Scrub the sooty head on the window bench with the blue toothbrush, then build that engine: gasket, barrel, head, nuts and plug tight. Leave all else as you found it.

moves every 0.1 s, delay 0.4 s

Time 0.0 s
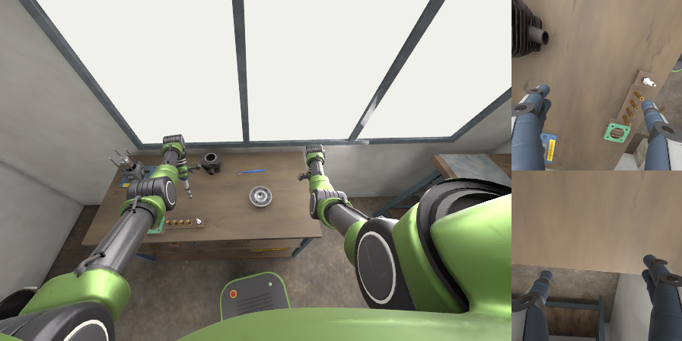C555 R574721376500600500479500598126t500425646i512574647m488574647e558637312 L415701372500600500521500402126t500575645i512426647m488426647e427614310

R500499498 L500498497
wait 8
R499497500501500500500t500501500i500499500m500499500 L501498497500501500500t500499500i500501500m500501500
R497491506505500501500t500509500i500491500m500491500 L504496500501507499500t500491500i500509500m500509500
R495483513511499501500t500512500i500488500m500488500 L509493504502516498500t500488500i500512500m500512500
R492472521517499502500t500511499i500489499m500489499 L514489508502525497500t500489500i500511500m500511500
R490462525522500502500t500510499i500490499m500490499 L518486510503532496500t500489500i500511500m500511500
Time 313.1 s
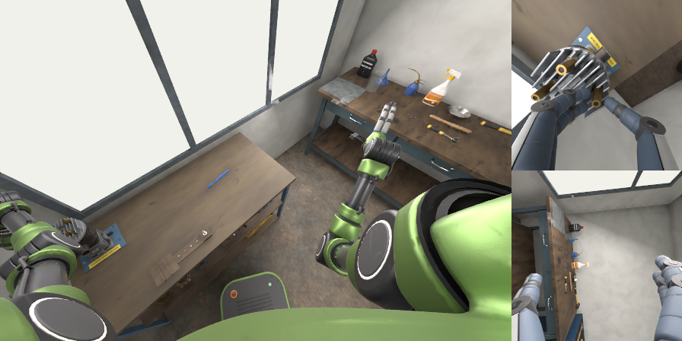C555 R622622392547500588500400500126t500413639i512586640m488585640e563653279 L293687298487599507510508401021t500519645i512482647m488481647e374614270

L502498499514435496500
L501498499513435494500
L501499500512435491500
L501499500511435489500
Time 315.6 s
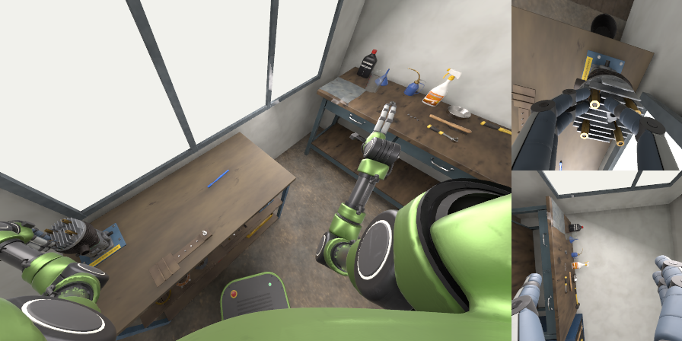C555 R622622392547500588500400500126t500413639i512586640m488585640e563653279 L292688299500600500420500560021t500519645i512482647m488482647e387634256

L502500499500528501500t500496500i500505500m500505500
L502499499500547501500t500496500i500503500m500505500
L502499499500561502500t500496500i500500499m500505500
L502498499500566503500t500501500m500505500
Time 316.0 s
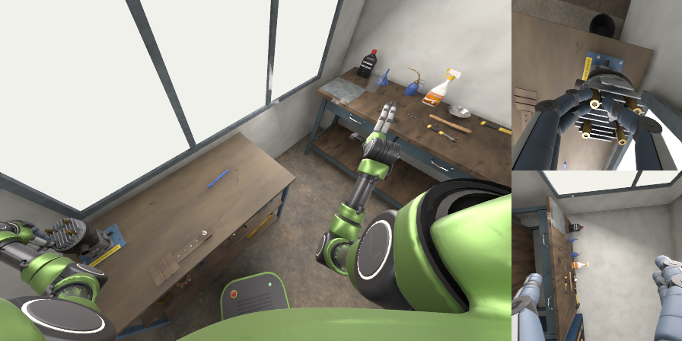C555 R622622392547500588500400500126t500413639i512586640m488585640e563653279 L292687299499600500426500567010t500515645i512487647m488487647e386634255

L502498499500567505500t500497499i500504499m500502499
L502498499500567506500t500492496i500508498m500504497
L502498499499567508500t500487494i500511496m500507496
L502498498498567509500t500487494m500508496
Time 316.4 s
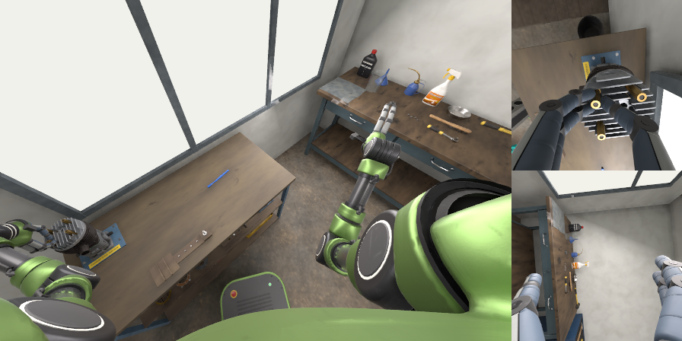C555 R622622392547500588500400500126t500413639i512586640m488585640e563653279 L293688298498600499481500598005t500513646i512489646m488493647e380629254

L502497498496566510500t500488495
L502497498495566511500
L502497498493566512500
L502497498491566512500
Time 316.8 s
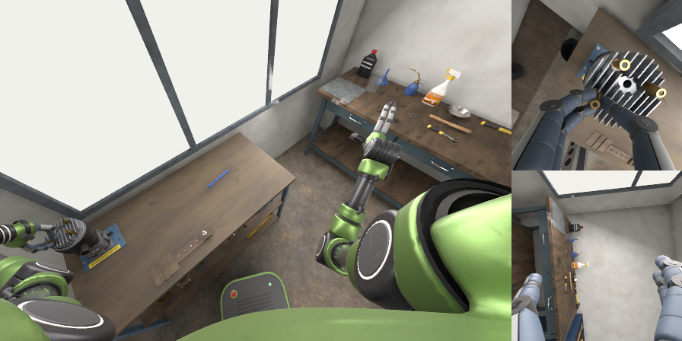C555 R622622392547500588500400500126t500413639i512586640m488585640e563653279 L293688298491600503550502587001t500511645i512491646m488494646e370618256

L501497498489566511500
L500497498487566510500
L500497499486566507500
L499496499485566505500t500490496i500510496
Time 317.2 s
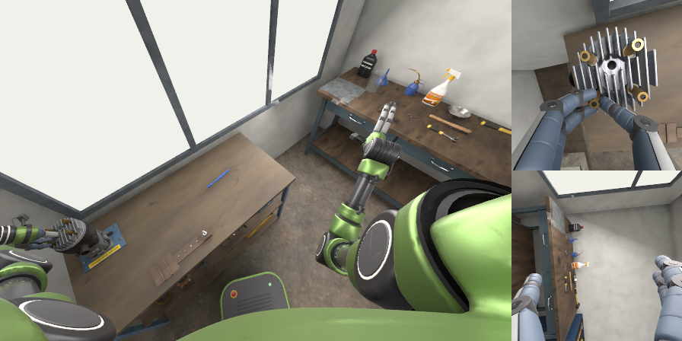C555 R622622392547500588500400500126t500413639i512586640m488585640e563653279 L294688298480598509597518515001t500510644i512491646m488495645e367610261

L499496500484566503500
L498496500484566501500
L499496500485566499500
L499496500486566498500
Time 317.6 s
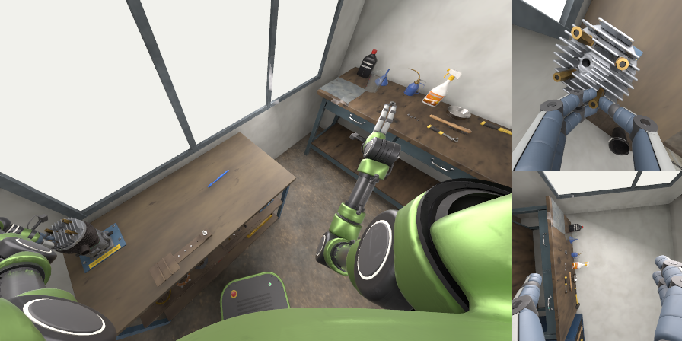C555 R622622392547500588500400500126t500413639i512586640m488585640e563653279 L294688298480597511576523439000t500510644i512491646m488495645e368608267

L499496501488567498500
L499496501489567497500
L500496501491568497500t500489495m500505498
L500496501493568497500
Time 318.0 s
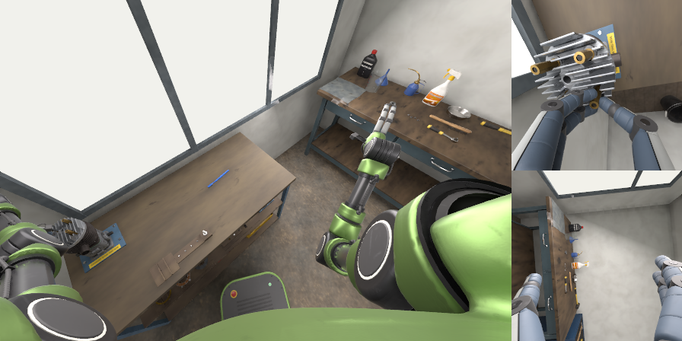C555 R622622392547500588500400500126t500413639i512586640m488585640e563653279 L293688297488599508518510402000t500511645i512492646m488495645e373613271

L500496500495568498500
L500496500497568498500
L500496500499568498500
L500496500500564498500
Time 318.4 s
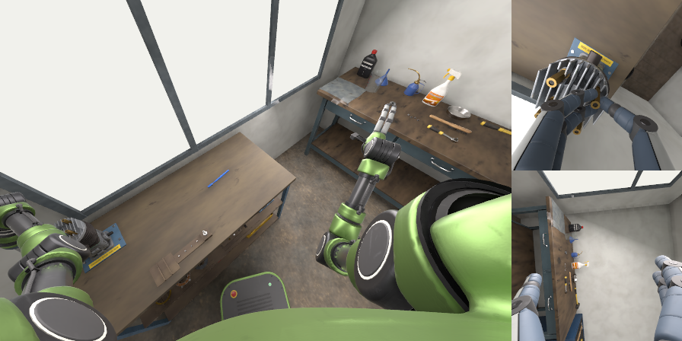C555 R622622392547500588500400500126t500413639i512586640m488585640e563653279 L293688298499600502434501425000t500512645i512493646m488496645e381624268

L500496500500544500500
L500496500501523501500i500508496m500503499
hold
hold
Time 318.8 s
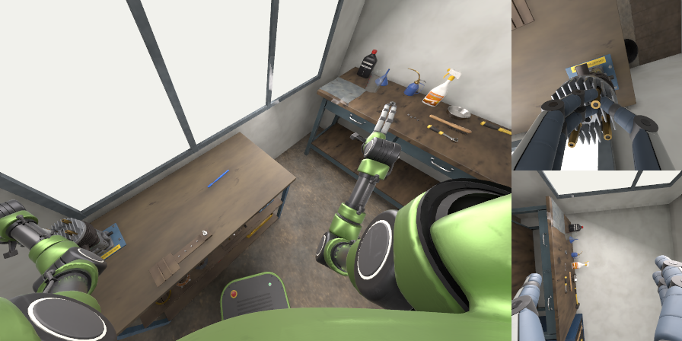C555 R622622392547500588500400500126t500413639i512586640m488585640e563653279 L293688298504600499401504487000t500512645i512493646m488496645e386631261

Lt500488495i500510496m500504498
L501496499500499501500t500491496i500508496m500504498
L501496499500495501500t500497499i500503499m500501500
L502496499500489501500t500501500i500499500m500499500
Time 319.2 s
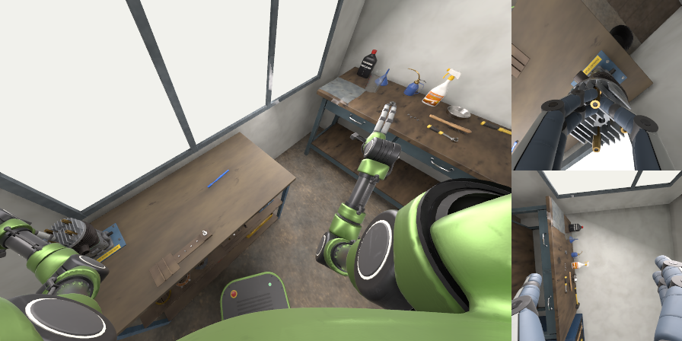C555 R622622392547500588500400500126t500413639i512586640m488585640e563653279 L292688298504600498401504516000t500511645i512492646m488495646e386632260

L502496498500475502500t500503500i500498500m500498500
L502497498500460503500t500504500i500497499m500497499
L502498498501446504500t500504500i500496499m500497499
L502499498502438504500t500506500i500492500m500490500
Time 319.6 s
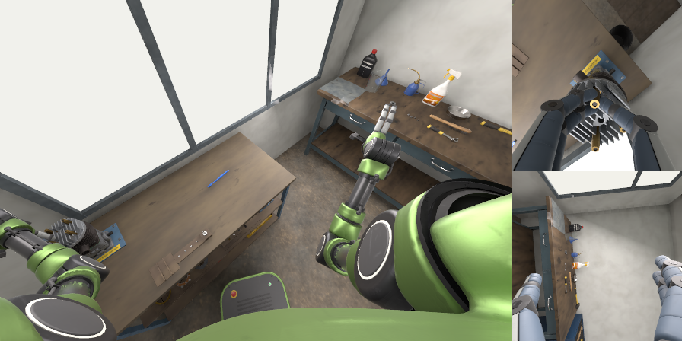C555 R622622392547500588500400500126t500413639i512586640m488585640e563653279 L292687298503600498401503511002t500512645i512491647m488494646e387632260

L502499498503435505500t500504500m500489500
L502499498504433505500m500492501
L502498498506433505500m500497500
L502497498507433505500m500500501
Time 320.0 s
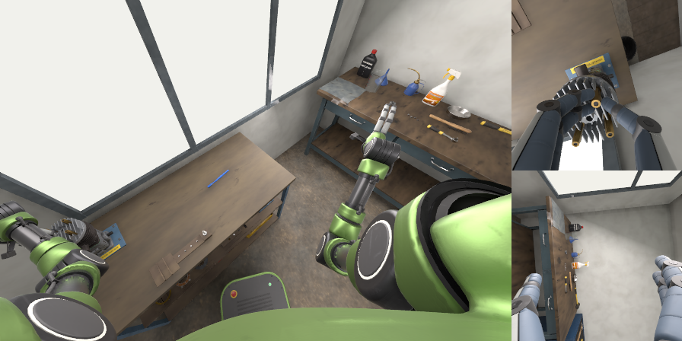C555 R622622392547500588500400500126t500413639i512586640m488585640e562653279 L293687298500600501415500447015t500518645i512485646m488486646e385629264

L503497498509434504500
L503497498511434504500
L503497498513434503500
L503497498514434502500
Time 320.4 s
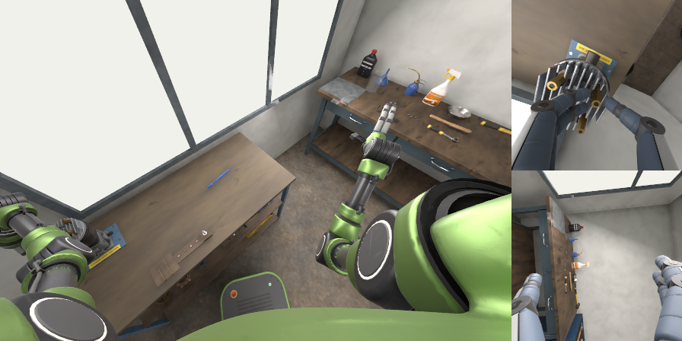C555 R622622392547500588500400500126t500413639i512586640m488585640e563653279 L293687298491599505480503402020t500519645i512482646m488481647e378619270

L503497498515434500500
L503497498515435498500
L502497498514435496500
L501498499513435494500
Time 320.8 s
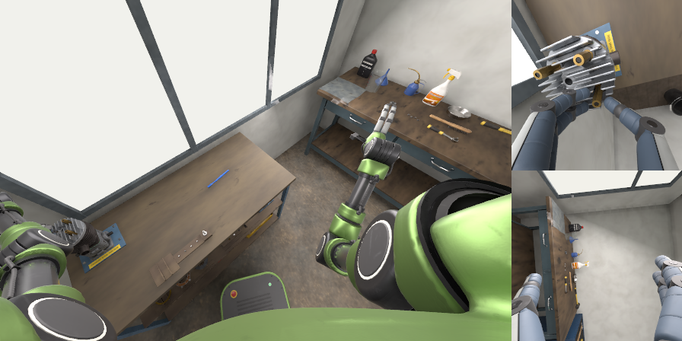C555 R622622392547500588500400500126t500413639i512586640m488585640e563653279 L293687298481598510556519419020t500519645i512482646m488482647e371611269

L501499500512435491500
L501499500511435489500
L501500501510435488500
L500500500508434488500
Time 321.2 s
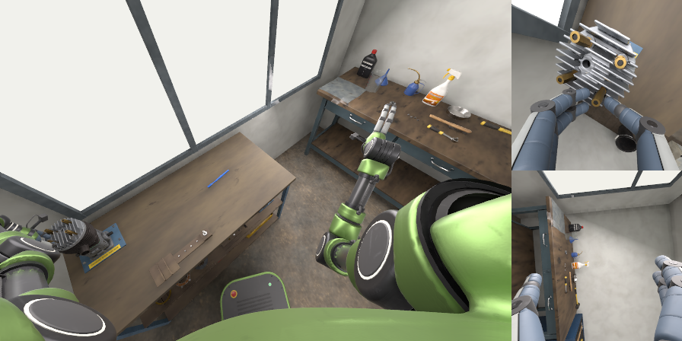C555 R622622392547500588500400500126t500413639i512586640m488585640e563653279 L293686298477597509594524477020t500519645i512482646m488482647e368610264

L500500500506434488500
L501500500505434489500
L501500500504434491500
L501500500503433492500
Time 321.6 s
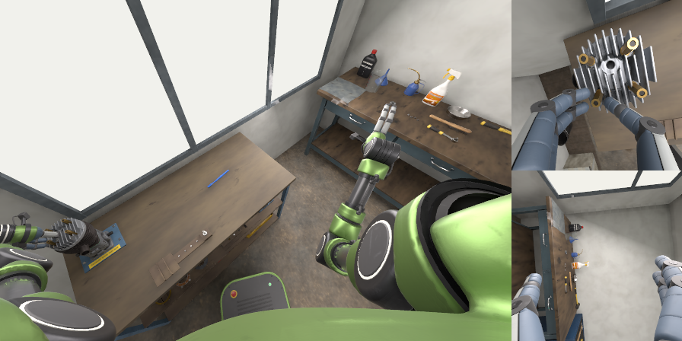C555 R622622392547500588500400500126t500413639i512586640m488585640e563653279 L293687298485599505583510554020t500519645i512482646m488482647e368612259

L501500500502433494500
L501500500502433495500
L501500499501434497500
L500499500501436498500
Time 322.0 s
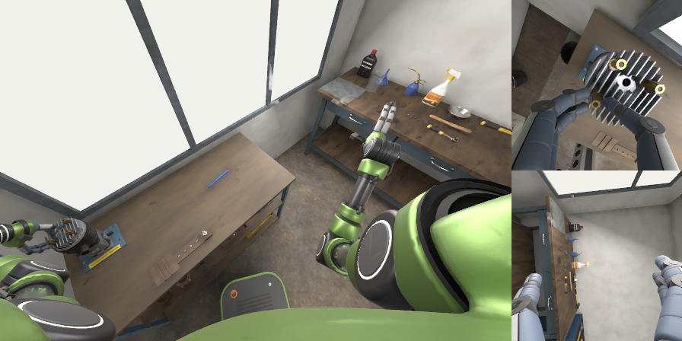C555 R622622392547500588500400500126t500413639i512586640m488585640e563653279 L293687298495600501519500598020t500519645i512482646m488482647e375623255

L500499500500450500500
L500500500500467500500
L501500500500483500500
hold
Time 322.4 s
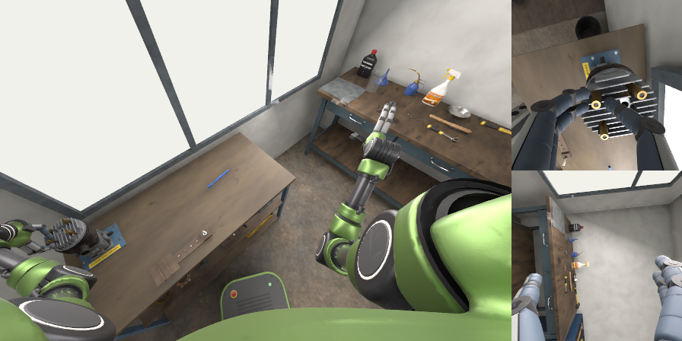C555 R622622392547500588500400500126t500413639i512586640m488585640e563653279 L292688298500600500442500582020t500519645i512482646m488482647e384632255

hold
hold
hold
L502499499500503500500t500497500i500504500m500505499
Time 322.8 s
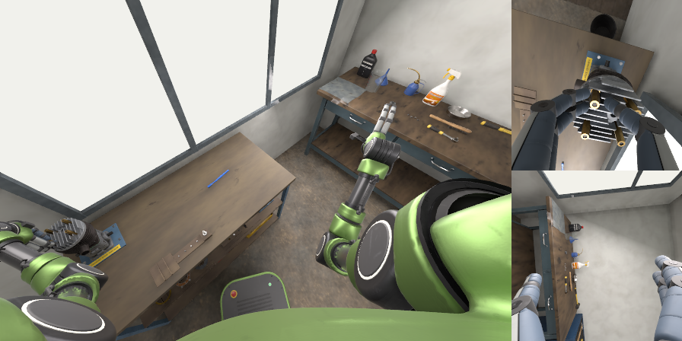C555 R622622392547500588500400500126t500413639i512586640m488585640e563653279 L292688298500600500420500560020t500519645i512482646m488482647e387634256

L501499499500506500500t500496500
L501499499500508501500t500496500i500504500m500505500
L501498499500512501500t500496500i500505500m500504500
L502499499500528501500t500496500m500504500
L502499499500547501500t500496500i500505500m500505500
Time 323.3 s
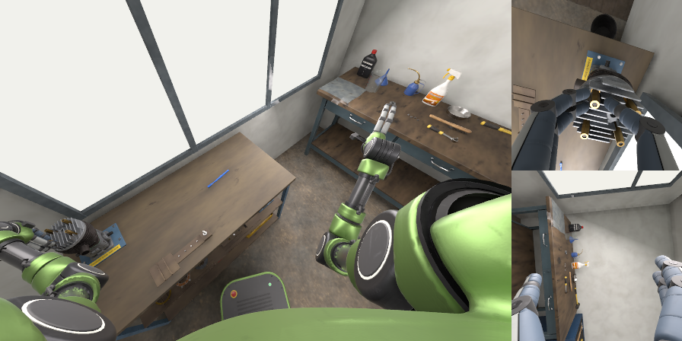C555 R622622392547500588500400500126t500413639i512586640m488585640e563653279 L292688299500600500421500562017t500518645i512484646m488484647e387634256

L502499499500561502500t500496500i500505500m500505500
L502498499501566503500t500501500i500499500m500505500
L502498499500567505500t500499500i500501500m500502500
L502498499500567506500t500494497i500504498m500503498
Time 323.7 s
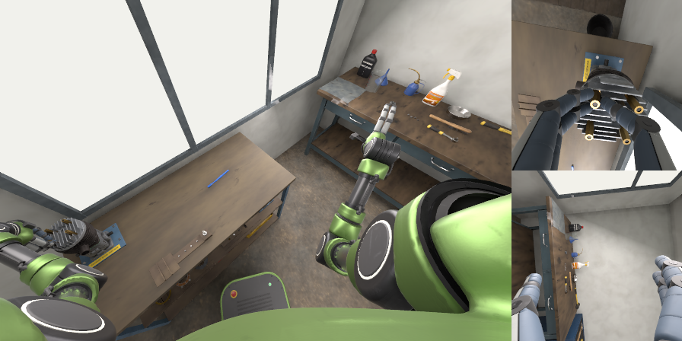C555 R622622392547500588500400500126t500413639i512586640m488585640e563653279 L293688298499600499438500578007t500513645i512488647m488489646e384633255

L502498499499567508500t500489495i500508497m500506497
L502498499498567509500t500486494i500511496m500508496
L502497498496566510500
L502497498495566512500t500488495
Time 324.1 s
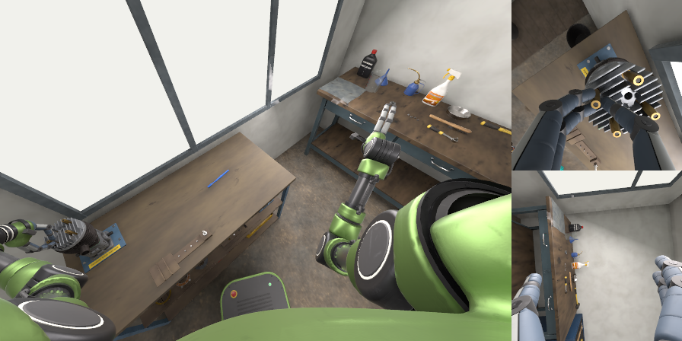C555 R622622392547500588500400500126t500413639i512586640m488585640e563653279 L293688298495600501511500599005t500513646i512489647m488493647e375624255

L502497498493566512500
L501497498491566512500i500510495
L501497498489566511500
L500497498487566510500
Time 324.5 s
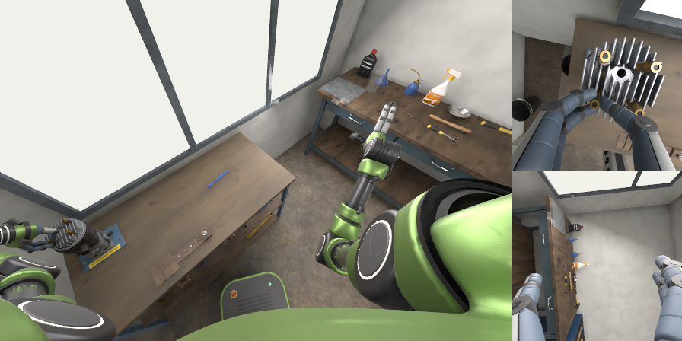C555 R622622392547500588500400500126t500413639i512586640m488585640e563653279 L293688298486599505579508561001t500511645i512491647m488494646e367612259

L500497499486566508500
L499497499485565506500
L499496500485565503500
L498496500484566501500
